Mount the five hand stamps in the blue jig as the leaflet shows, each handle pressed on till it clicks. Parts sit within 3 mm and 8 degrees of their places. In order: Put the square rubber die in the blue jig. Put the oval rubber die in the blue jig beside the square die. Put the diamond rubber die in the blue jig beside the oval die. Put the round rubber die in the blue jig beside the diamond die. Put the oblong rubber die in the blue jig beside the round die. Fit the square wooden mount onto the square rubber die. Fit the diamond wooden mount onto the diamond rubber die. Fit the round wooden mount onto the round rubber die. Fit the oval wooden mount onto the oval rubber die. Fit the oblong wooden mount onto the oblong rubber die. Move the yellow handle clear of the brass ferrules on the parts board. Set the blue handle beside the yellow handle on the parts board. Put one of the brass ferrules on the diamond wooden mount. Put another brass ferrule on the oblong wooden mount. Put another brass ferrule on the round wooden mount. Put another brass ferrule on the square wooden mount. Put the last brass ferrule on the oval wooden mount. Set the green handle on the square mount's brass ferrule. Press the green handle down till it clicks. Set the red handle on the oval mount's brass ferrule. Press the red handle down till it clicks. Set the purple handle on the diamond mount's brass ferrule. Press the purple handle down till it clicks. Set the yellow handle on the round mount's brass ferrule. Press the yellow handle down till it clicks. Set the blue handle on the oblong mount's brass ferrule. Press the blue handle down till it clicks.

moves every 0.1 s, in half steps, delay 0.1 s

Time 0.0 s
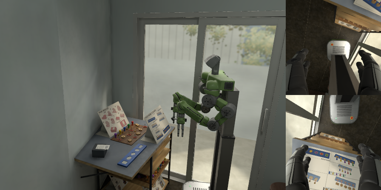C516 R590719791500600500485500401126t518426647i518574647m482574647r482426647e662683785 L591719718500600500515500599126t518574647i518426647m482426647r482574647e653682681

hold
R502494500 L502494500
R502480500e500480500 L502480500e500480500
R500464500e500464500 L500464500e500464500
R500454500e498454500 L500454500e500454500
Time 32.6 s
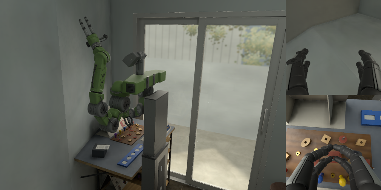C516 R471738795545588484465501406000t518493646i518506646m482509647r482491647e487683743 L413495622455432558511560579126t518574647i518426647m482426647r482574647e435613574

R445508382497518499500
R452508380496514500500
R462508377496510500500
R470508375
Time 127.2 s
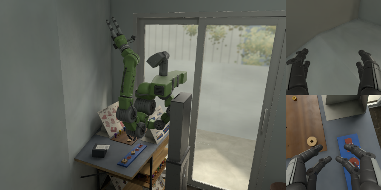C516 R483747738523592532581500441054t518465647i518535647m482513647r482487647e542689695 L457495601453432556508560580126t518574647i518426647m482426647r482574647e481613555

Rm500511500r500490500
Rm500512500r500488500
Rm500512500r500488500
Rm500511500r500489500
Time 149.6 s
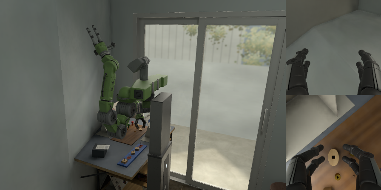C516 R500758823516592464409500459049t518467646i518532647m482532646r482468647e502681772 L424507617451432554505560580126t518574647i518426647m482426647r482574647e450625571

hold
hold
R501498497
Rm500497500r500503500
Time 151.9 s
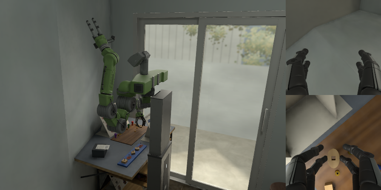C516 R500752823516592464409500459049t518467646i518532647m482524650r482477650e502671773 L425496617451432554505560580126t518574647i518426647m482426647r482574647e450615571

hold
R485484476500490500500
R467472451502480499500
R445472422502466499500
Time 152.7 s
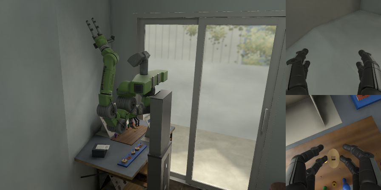C516 R482745801527593475430501429049t518467646i518532647m482524650r482477650e497679750 L424496617451432554505560580126t518574647i518426647m482426647r482574647e450614571

R419484390498452501500
R423484388496450502500
R427486384496448502500
R436490380496444502500
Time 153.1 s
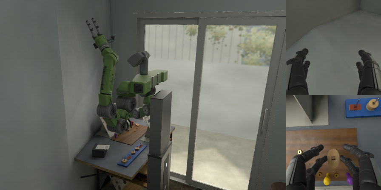C516 R465741778534593486460501409049t518467646i518532647m482524650r482477650e496680732 L424496617451432554505560580126t518574647i518426647m482426647r482574647e450614571

R447492373497442499500
R462494368497440499500
R477498363496436502500
R499504362496436500500
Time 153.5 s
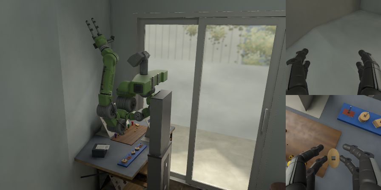C516 R455740751537593502502502400049t518467646i518532647m482524650r482477650e500679718 L424496617451432554505560580126t518574647i518426647m482426647r482574647e450615571

R517508363497436499500e563494469
R534510368497436499500e571494483
R550514374497438499500e572496498
R563518377497440497500
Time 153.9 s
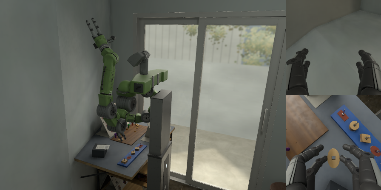C516 R458741723533593519548502412049t518467646i518532647m482524650r482477650e513679711 L424496617451432554505560580126t518574647i518426647m482426647r482574647e449615571

R566518380497442497500
R566520380497442497500
R564518385498444496500
R551518404498456496500e483508516
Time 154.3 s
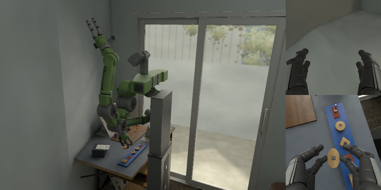C516 R471745698522592532580501441049t518467646i518532647m482524650r482477650e523678717 L425496617451432554505560580126t518574647i518426647m482426647r482574647e450615571

R536514429497468497500
R520508462497482497500
R509502485
hold
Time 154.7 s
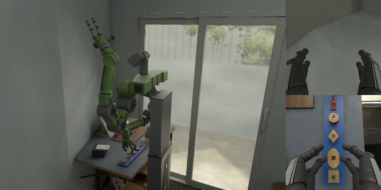C516 R477747685516592536591500458049t518467646i518532647m482524650r482477650e519679719 L424496617451432554505560580126t518574647i518426647m482426647r482574647e450614571

hold
R502500504
hold
hold
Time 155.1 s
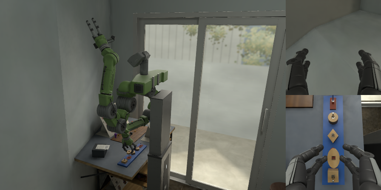C516 R477747685517592535591499458049t518467646i518532647m482524650r482477650e519679718 L425496617451432554505560580126t518574647i518426647m482426647r482574647e450614571

R500504504501502502500
R500508504
R501510502
R501510502
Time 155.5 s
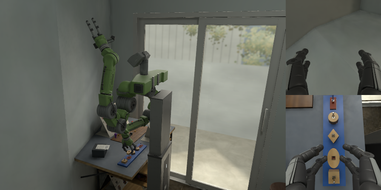C516 R477749686517592536590500457049t518467646i518532647m482524650r482477650e519680719 L424496617451432554505560580126t518574647i518426647m482426647r482574647e450614571

R501510502
R501510502
R501510502
R501512502
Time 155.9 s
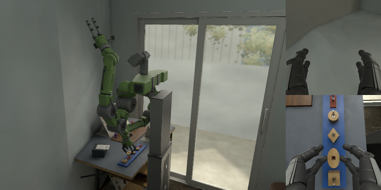C516 R477751686517592536590500457049t518467646i518532647m482524650r482477650e519681718 L425496617451432554505560580126t518574647i518426647m482426647r482574647e450614571

R503512501
R503512501
R501510502
R501510502
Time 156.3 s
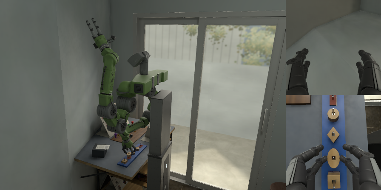C516 R477753686517592536590500457049t518467646i518532647m482524650r482477650e519682718 L425496617451432554505560580126t518574647i518426647m482426647r482574647e450614571

R501512502
R503512501
R503510501
R501510502
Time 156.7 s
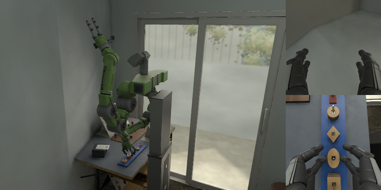C516 R477756686517592536590500457049t518467646i518532647m482524650r482477650e519683718 L424496617451432554505560580126t518574647i518426647m482426647r482574647e450614571

R501512502
R501512502
R501512502
R501508502
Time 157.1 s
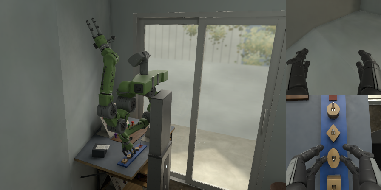C516 R477758686517592536590500457049t518467646i518532647m482524650r482477650e519684718 L425496617451432554505560580126t518574647i518426647m482426647r482574647e450614571

hold
hold
Rm500511500r500489500
Rm500513500r500487500
Rm500513500r500487500
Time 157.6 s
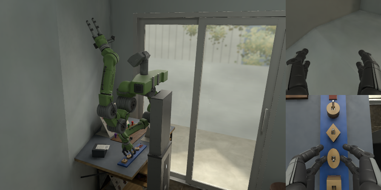C516 R477759686517592535590500457049t518467646i518532647m482527650r482473650e519684718 L425496617451432554505560580126t518574647i518426647m482426647r482574647e450614571

Rm500506499r500494499
Rm500499498r500500498
Rm500497498r500503498
Rm500498498r500502498
Rm500499499
hold
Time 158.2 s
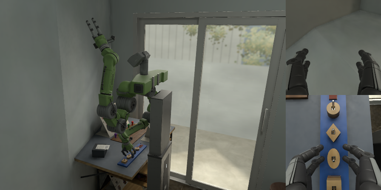C516 R477759686517592536590500457049t518467646i518532647m482533647r482467647e519684718 L425496617451432554505560580126t518574647i518426647m482426647r482574647e450614571

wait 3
R502500504
R502502505
hold
R501500502
hold
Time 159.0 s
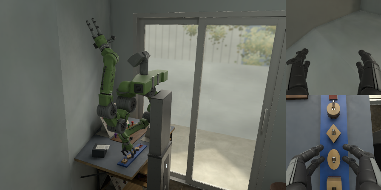C516 R477759686517592536590500457049t518467646i518532647m482533647r482467647e519685718 L425496617451432554505560580126t518574647i518426647m482426647r482574647e450614571

R501494502t500497501i500503500m500503500r500498500
R503470501t500492501i500509500m500508500r500492500
R501444506500502500500t500491500i500510500m500509500r500491500
R491438537504510498500
R476450572507520497500
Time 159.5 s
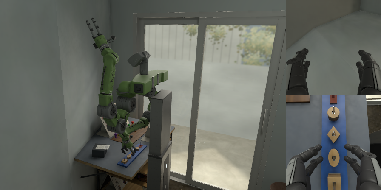C516 R477753686516592535590500457062t518461647i518539647m482539647r482461647e520682719 L424496617451432554505560580126t518574647i518426647m482426647r482574647e450614571

R467480601510530493500
R461506617512536492500t500499500
R460520624512536492500
R458520625512536492500
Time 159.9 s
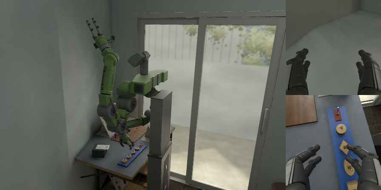C516 R471748705528589536580499440068t518458647i518542647m482542647r482458647e522680716 L425496617451432554505560580126t518574647i518426647m482426647r482574647e450614571

R465518626510532493500
R473514629508528494500
R483510631507524497500
R492504633505520498500
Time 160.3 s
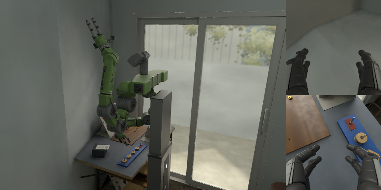C516 R463752731541585532563498422069t518457647i518542647m482542647r482458647e513685711 L424496617450432554505560580126t518574647i518426647m482426647r482574647e450614571

R501500633504516500500
R509498632504512500500
R516496631503508501500
R522492631503506503500
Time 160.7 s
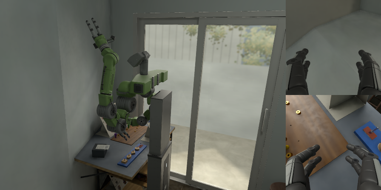C516 R463752759547584527551499414069t518457647i518542647m482542647r482458647e505689715 L424496617450432554505560580126t518574647i518426647m482426647r482574647e450614571

R527488628502504504500
R531486626500500504500
R536486627501498506500
R539484625501498506500
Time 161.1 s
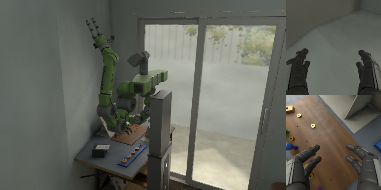C516 R468750786546585524548499412069t518457647i518542647m482542647r482458647e499690723 L424496617450432554505560580126t518574647i518426647m482426647r482574647e450614571

R541482624501496506500
R543482623499494507500
R546482624499494507500
R546480624499494507500
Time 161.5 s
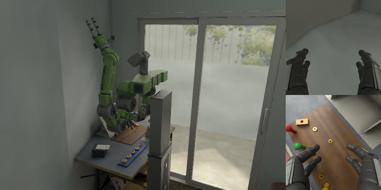C516 R476747812542588523550499413069t518457647i518542647m482542647r482458647e495688735 L424496617450432554505560580126t518574647i518426647m482426647r482574647e450614571

R546480624499494507500
R545480622499496507500
R544480621499496507500
R541482615498494505500
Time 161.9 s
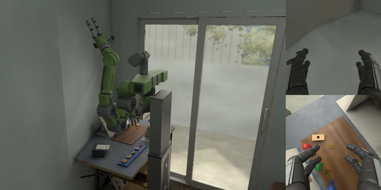C516 R484744837537590522552499415069t518457647i518542647m482542647r482458647e493681754 L424496617450432554505560580126t518574647i518426647m482426647r482574647e450614571

R535484596500496504500
R528486571500496504500
R517490536
Re503500507
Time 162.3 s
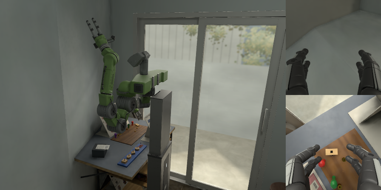C516 R491741858533592520554499416069t518457647i518542647m482542647r482458647e493669773 L425496618451432554505560580126t518574647i518426647m482426647r482574647e450614571

R501498497
hold
R500500500
R502510499e500510500 L504510498
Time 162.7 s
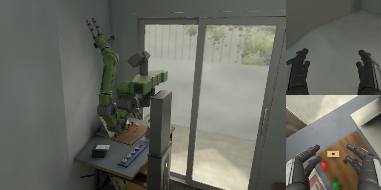C516 R492740859533592521555500416069t518457647i518542647m482542647r482458647e494669774 L425496617451432554505560580126t518574647i518426647m482426647r482574647e450614571

R502526499e501528497 L504526498e501528502
R502540499e500546500 L504542498e499542503
R502546499e500550500 L501546497e498548501
R502542499e500546500 L501544497e498544501
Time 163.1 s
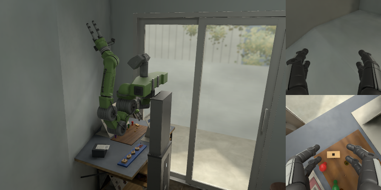C516 R492746859533592521555500416069t518457647i518542647m482542647r482458647e494674774 L425502617451432554505560580126t518574647i518426647m482426647r482574647e450620571

R501530497e500534500 L502532495e498534501
R501514497e500516500 L505516496
hold
hold
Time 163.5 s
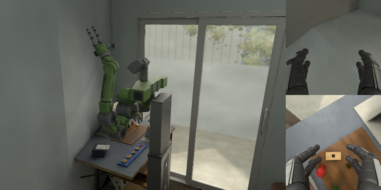C516 R492753859533592521555500416069t518457647i518542647m482542647r482458647e494682773 L424508617451432554505560580126t518574647i518426647m482426647r482574647e450627571

R502498499 L503500497
hold
R499500498
R499516498
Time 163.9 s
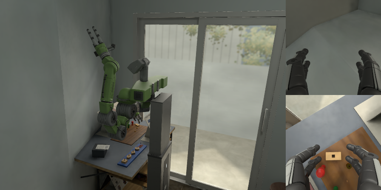C516 R492753860533592521555500416069t518457647i518542647m482542647r482458647e494681774 L425508617451432554505560580126t518574647i518426647m482426647r482574647e450627571

R499532498
R499538498
R500536500
R502524499
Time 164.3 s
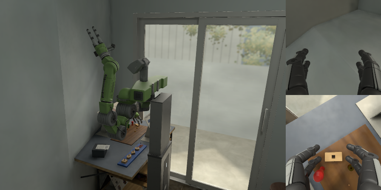C516 R492758859533592521555499416069t518457647i518542647m482542647r482458647e493681775 L425509617451432554505560580126t518574647i518426647m482426647r482574647e450627571

hold
R501498497503500501500
hold
hold
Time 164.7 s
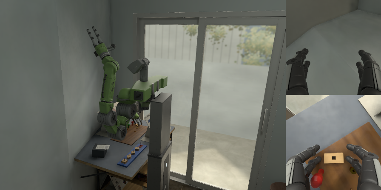C516 R492762860533592521555500416069t518457647i518542647m482542647r482458647e493681776 L425508618451432554505560580126t518574647i518426647m482426647r482574647e450627571

hold
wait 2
R501498497
hold
hold
